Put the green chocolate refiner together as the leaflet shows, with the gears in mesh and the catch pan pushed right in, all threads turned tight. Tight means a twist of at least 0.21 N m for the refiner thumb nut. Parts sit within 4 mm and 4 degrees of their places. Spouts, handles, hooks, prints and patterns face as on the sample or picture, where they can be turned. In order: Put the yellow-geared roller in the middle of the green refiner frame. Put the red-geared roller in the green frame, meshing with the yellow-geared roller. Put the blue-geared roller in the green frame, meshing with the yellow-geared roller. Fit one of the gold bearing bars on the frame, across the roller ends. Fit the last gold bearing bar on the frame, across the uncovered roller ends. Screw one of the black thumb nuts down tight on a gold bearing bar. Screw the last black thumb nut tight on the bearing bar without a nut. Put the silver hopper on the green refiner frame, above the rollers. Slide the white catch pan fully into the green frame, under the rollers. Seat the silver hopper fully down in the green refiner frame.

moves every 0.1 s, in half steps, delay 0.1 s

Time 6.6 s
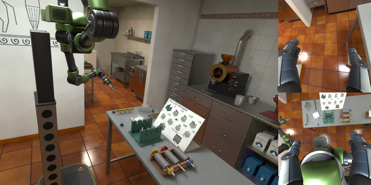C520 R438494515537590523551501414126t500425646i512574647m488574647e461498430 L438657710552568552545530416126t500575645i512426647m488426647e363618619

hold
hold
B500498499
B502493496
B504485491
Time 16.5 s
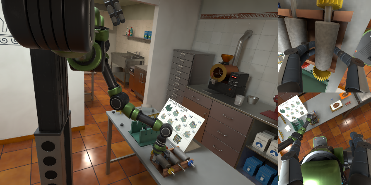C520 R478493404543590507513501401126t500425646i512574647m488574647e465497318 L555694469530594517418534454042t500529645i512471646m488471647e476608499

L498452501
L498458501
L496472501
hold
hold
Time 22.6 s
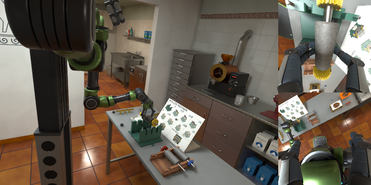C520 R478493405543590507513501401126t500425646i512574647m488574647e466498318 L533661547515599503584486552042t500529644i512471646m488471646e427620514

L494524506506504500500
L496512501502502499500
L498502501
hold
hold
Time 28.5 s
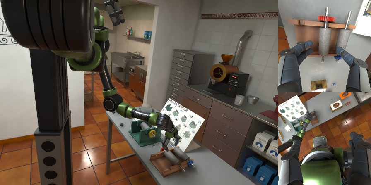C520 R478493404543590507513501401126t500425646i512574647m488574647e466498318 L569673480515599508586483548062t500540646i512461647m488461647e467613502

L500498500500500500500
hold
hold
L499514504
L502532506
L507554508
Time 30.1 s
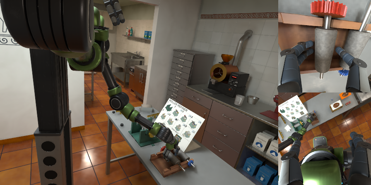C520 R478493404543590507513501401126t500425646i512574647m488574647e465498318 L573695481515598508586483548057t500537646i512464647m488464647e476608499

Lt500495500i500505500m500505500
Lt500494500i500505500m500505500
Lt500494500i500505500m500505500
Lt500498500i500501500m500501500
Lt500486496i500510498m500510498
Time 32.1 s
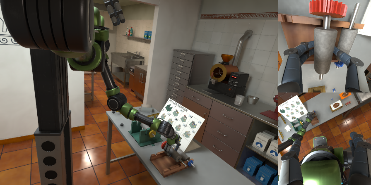C520 R478493404543590507513501401126t500425646i512574647m488574647e465498318 L573685481515598508586483548041t500527644i512470646m488470647e472610500

L498480501
L498460501
L498430501
L496408501
L498394501
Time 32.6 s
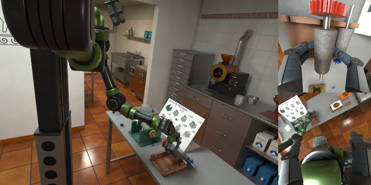C520 R478493404543590507513501401126t500425646i512574647m488574647e465498318 L574679481515598508586483548041t500527644i512470646m488470647e471611501

L496394501
L496410501
L496432501
L498460501
L498478501
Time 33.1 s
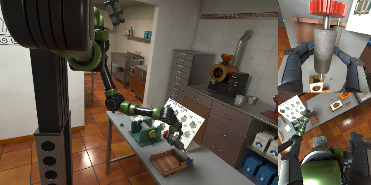C520 R478493404543590507513501401126t500425646i512574647m488574647e465498318 L573662481515598508586483548041t500527644i512470646m488470647e470612501

hold
hold
hold
Lt500468487i500530490m500530490
B503507500
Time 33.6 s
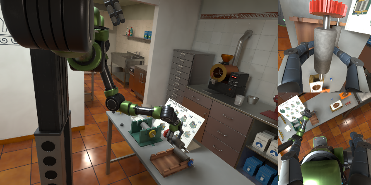C520 R478493404543590507513501401126t500425646i512574647m488574647e465498318 L573660481515598508586483548041t500527644i512470646m488470647e470612501

B508519500
B513532499
B517543499
B520551499
B522555500
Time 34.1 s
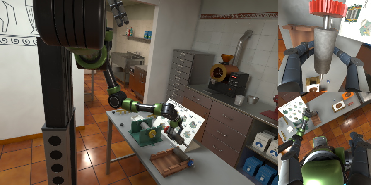C520 R481493419543590507513501401126t500425646i512574647m488574647e469496332 L577660496515598509586482548041t500527645i512470647m488470647e473612515

L499496503 B522556500
B521552499
B518545499
B514535499
B509524500
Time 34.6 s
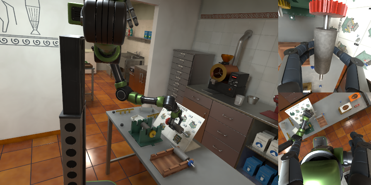C520 R489493451543590506513501401126t500425646i512574647m488574647e474498361 L584661527515599508586483548041t500527645i512470647m488470647e480612544

B505511500
hold
hold
hold
hold
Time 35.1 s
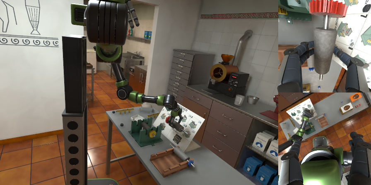C520 R489493454543590507513501401126t500425646i512574647m488574647e475498368 L585660530515598508586483548041t500527645i512470647m488470647e482612551

hold
hold
hold
hold
hold
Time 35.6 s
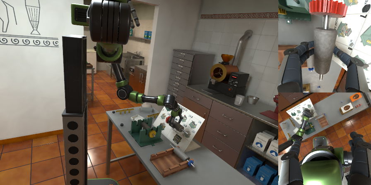C520 R489493455543590506513501401126t500425646i512574647m488574647e477497368 L585661531515599508586483548041t500527645i512470647m488470647e482612551

hold
hold
hold
hold
L490484508497500503500
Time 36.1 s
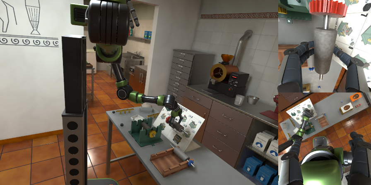C520 R489493454543590507513501401126t500425646i512574647m488574647e476498368 L585660530515598508586483548041t500527645i512470647m488470647e482612551

L483468512495500508500
L471446519491500516500
L459430528487500522500
L447424536483500530500
L439426543481500535500
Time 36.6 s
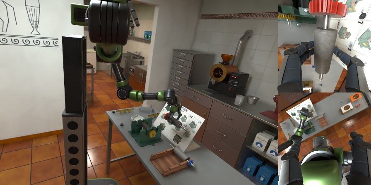C520 R489493454543590507513501401126t500425646i512574647m488574647e476498368 L581653533506600503587493548041t500527645i512470647m488470647e481612553

L435438549478500540500
L431454551477500542500
L431470551477502542500
L429484551477502542500
L429498551477500542500
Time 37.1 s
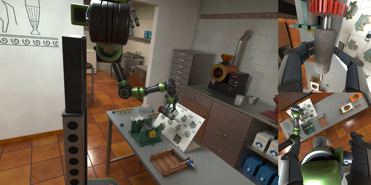C520 R489493454543590506513501401126t500425646i512574647m488574647e476498368 L567643542479597488585524547041t500528645i512470647m488470647e483612558

L429510551477500542500
L429526551476500540500
L431542551476500540500
L431564551478500540500
L434578547480500539500
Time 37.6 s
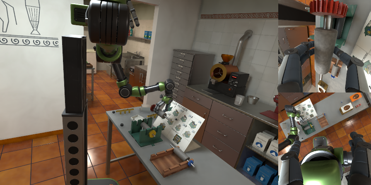C520 R489493454543590507513501401126t500425646i512574647m488574647e476498368 L553648552453584473574554541041t500528645i512470647m488470647e482613564

L444584539482500532500
L456580531485500524500
L471566519490500514500
L483548511496500508500
L491528505
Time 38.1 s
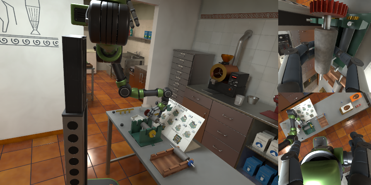C520 R489493454543590506513501401126t500425646i512574647m488574647e476498368 L543664558438570465561572534041t500528645i512471646m488471647e481613568

hold
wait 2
L499496503
hold
L499502503
L500514500
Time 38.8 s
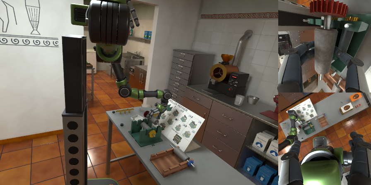C520 R489493454543590506513501401126t500425646i512574647m488574647e476498368 L543667558437570465561572534041t500528645i512471646m488471647e480614568

L500528500
L500538500
L498546501
L498548501
L496550501
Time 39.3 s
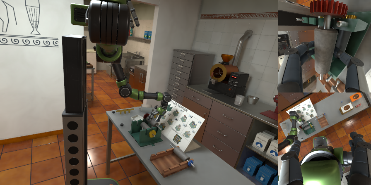C520 R489493454543590506513501401126t500425646i512574647m488574647e476498368 L543674558437569465561572534041t500528645i512471646m488471647e481613568

L498548501
L499546503
L499540503
L499530503
L499516503
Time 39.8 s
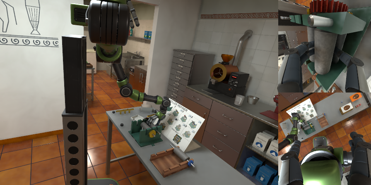C520 R489493454543590506513501401126t500425646i512574647m488574647e476498368 L543684558437569465561572534041t500528645i512471646m488471647e483613568

hold
Lt500468488i500529489m500530489
hold
hold
L499498503500500500500
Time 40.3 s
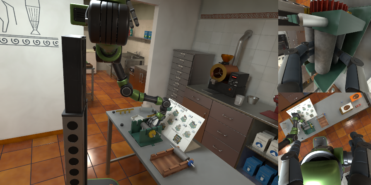C520 R489493454543590507513501401126t500425646i512574647m488574647e477498368 L543685558437569465560572534041t500528645i512471646m488471646e484612568

hold
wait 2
L499500503t500472490i500525492m500525492
L499502503t500488497i500511498m500511498
Lt500501500i500499500m500499500
L496504501t500502500i500498500m500498500
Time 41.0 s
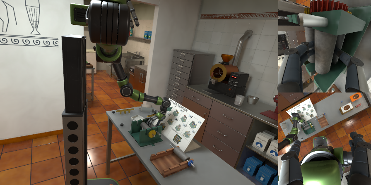C520 R489493454543590506513501401126t500425646i512574647m488574647e477498368 L543685558437569465560572534042t500529645i512471646m488470646e484612568

L496504501501500497500t500503500i500498500m500498500
Lt500504500i500497500m500497500
Lt500508500i500494500m500494500
Lt500506500i500493500m500493500
Li500493500
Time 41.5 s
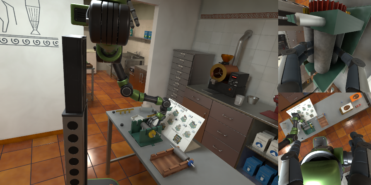C520 R489493454543590506513501401126t500425646i512574647m488574647e477498368 L543686558437569465561572534052t500535645i512466646m488466646e484612568

Lm500494500
hold
L494500500
Lm500500501
L501492504i500501501
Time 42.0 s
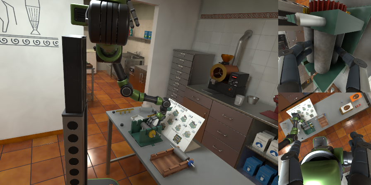C520 R489493454543590506513501401126t500425646i512574647m488574647e476498368 L543686558437570465561572534063t500538645i512458646m488458646e484612568

L510484509i500502501m500502501
L518466515i500503500m500503500
L523448517i500503500m500503500
L525426516
L522410513t500502500i500501500m500500499
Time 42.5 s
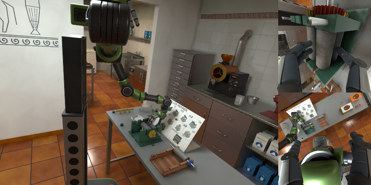C520 R489493454543590506513501401126t500425646i512574647m488574647e477498368 L546681560437570465561572534060t500538645i512461647m488461647e485611569

L514406510i500499500
L507412508i500499500m500499500
L501430504
L499448503
L499468503
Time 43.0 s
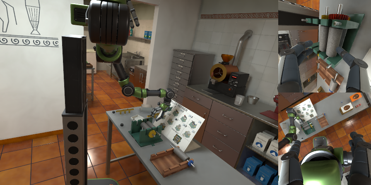C520 R489493454543590506513501401126t500425646i512574647m488574647e476498368 L549664562438570465561571534062t500540645i512461647m488461647e487611569

hold
hold
hold
hold
B502498500
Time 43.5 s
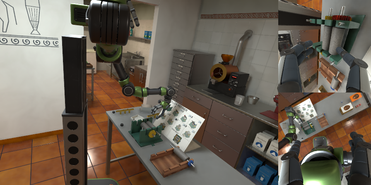C520 R489493454543590506513501401126t500425646i512574647m488574647e477498368 L549660562437570465561572534062t500540645i512461647m488461647e487611569

B507490500
B516478501
L502500495 B525467501
B531459501
B533456501
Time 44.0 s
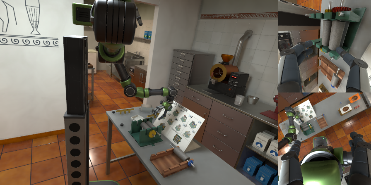C520 R494493450543590506513500401126t500425646i512574647m488574647e485498361 L555660556438570464561572534062t500540645i512461647m488461647e495611562

L504502494501500502500 B532458501
B527464501
B520474501
B510487500
hold
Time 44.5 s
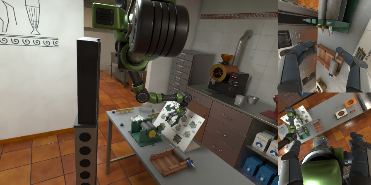C520 R518494427542590507514502401126t500425646i512574647m488574647e502497343 L576661535437569465560572535062t500540645i512461647m488461647e513611544

hold
hold
L505500496
hold
hold
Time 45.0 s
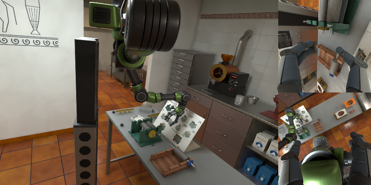C520 R514493430543590506513501401126t500425646i512574647m488574647e504498342 L574660537438569464561572534062t500540645i512461647m488461647e513611544

hold
hold
hold
hold
hold
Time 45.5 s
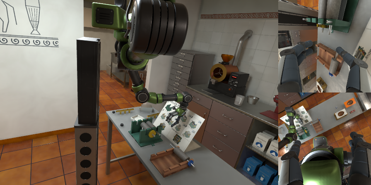C520 R516493428543590507513501401126t500425646i512574647m488574647e503497342 L576660536437569465560572534062t500540645i512461647m488461647e513611543

hold
hold
L499500498500494500500
L498500494501488502500
L497502491501478502500
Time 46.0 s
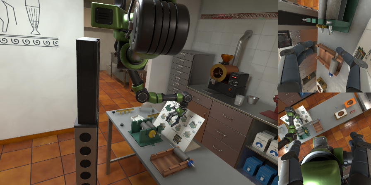C520 R517493428542590507513501401126t500425646i512574647m488574647e505498342 L576660536437569464560572535062t500540645i512461647m488461647e514611543

L498504488501468502500
L500506483501460504500
L503508480501454504500
L504508475502452506500
L504508475502450506500
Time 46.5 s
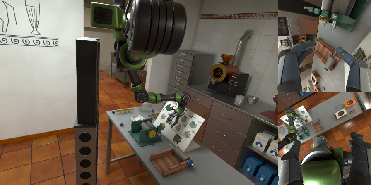C520 R516493429543590507513501401126t500425646i512574647m488574647e504498342 L576661533445568452549573547062t500540645i512461647m488461647e512611544

L501508474502450506500
L502508476502450506500
L502508476503452508500
L502508476503452508500
L501508474503450508500
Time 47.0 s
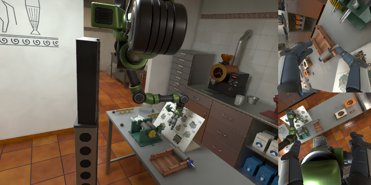C520 R516493428543590507513501401126t500425646i512574647m488574647e504498342 L578663527462568437527573562062t500540645i512461647m488461647e508613543

L501508474505450507500
L501508474505450507500
L501508474505452507500
L501506474503452508500
L501506474503452509500
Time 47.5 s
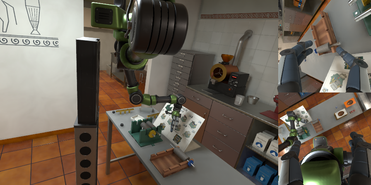C520 R516493428543590507513501401126t500425646i512574647m488574647e504498342 L579665521482568429500572569062t500540645i512461647m488461647e502615542

L501506474503450509500
L501508474505450509500
L501508474505450509500
L503506473505452509500
L501508472505452509500
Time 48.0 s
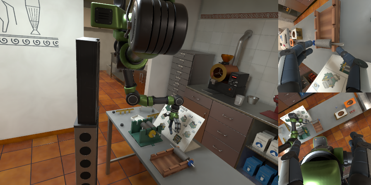C520 R516493428543590507513501401126t500425646i512574647m488574647e504498342 L580667515503570429472569566062t500540645i512461647m488461647e497617541

L502506471505452509500
L501508472506452511500
L502506471506452511500
L502506471508452510500
L502506471508452510500
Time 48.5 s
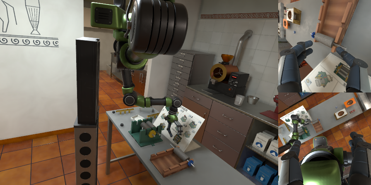C520 R516493428543590507513501401126t500425646i512574647m488574647e504498342 L581668509522574436446564555062t500540645i512461647m488461647e493618539

L502508471508452510500
L502508471508452510500
L502506471509452512500
L502506471509452512500
L504506471509452512500
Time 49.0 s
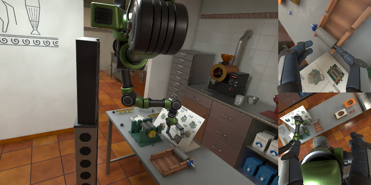C520 R516493428543590507513501401126t500425646i512574647m488574647e504498342 L583670503535579451426556537062t500540645i512461647m488461647e491618537

L504506471509452512500
L504506471510452511500
L504506471510452511500
L504506471510452511500
L504506471510452511500
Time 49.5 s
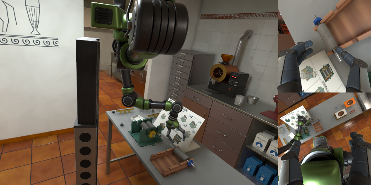C520 R516493428543590507513501401126t500425646i512574647m488574647e505498342 L584672498542585470413548513062t500540645i512461647m488461647e493618535

L504506471510452511500
L504508471511452513500
L504506471511454513500
L504506471511454513500
L504506471513454512500
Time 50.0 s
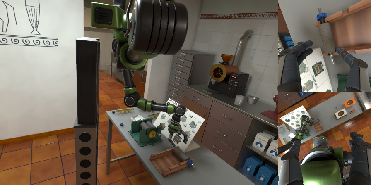C520 R516493428543590507513501401126t500425646i512574647m488574647e504498342 L586674492541591491410540486062t500540645i512461647m488461647e498616531

L504506471513454512500
L505506473512458510500
L504504477510462509500
L502502482509470507500
L502502489506478506500
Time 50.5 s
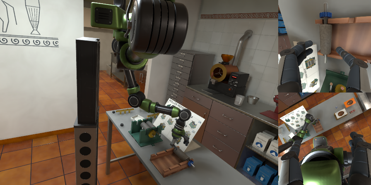C520 R516493428543590507513501401126t500425646i512574647m488574647e504498342 L587675486534594511415535461062t500540645i512461647m488461647e505613525

L502500493
hold
hold
hold
L501512504
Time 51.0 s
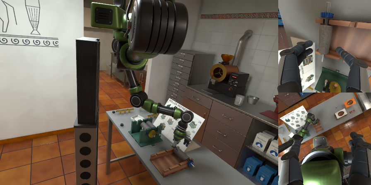C520 R516493428543590507513501401126t500425646i512574647m488574647e504497342 L588676485529594517418534454062t500540645i512461647m488461647e508611522

L505528507
L511548513
L516564515499500498500
L519572517
L521572516
